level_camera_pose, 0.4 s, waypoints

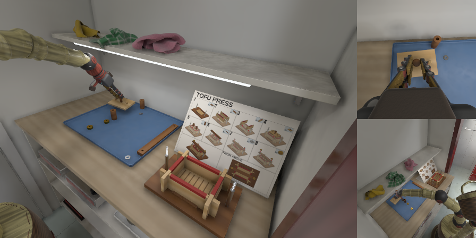R -340 444 967, 31 82 49, 84 1 -55, 23. Base. Camera 554, 3 52 85, 100 -6 0
R415611492531582549584501445023 B500500500

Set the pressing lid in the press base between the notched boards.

R424599479536576555583500445000
